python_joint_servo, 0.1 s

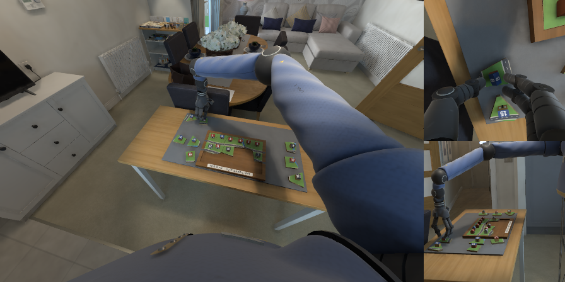R joints 91 2 -113 54 -71 14 -5, 950 46 60, -1 0 -100, -85 52 1, 34, tips 0 -29 177, 15 27 178, -15 27 178. Torso joints 764. Base. Camera 136 -4 754, 63 -1 -77, -2 -100 0
arm.servo_j([1.587, 0.040, -1.981, 0.940, -1.243, 0.252, -0.085])
arm.gripper.move(0.034)
arm.move_thumb(0.000, -0.029, 0.177)
arm.move_index(0.015, 0.027, 0.178)
arm.move_middle(-0.015, 0.027, 0.178)
torso.move(0.764)
base.move(0.000, 0.000, 0.000)

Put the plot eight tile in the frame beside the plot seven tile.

arm.servo_j([1.575, 0.036, -1.987, 0.936, -1.233, 0.237, -0.083])
arm.move_middle(-0.015, 0.028, 0.178)
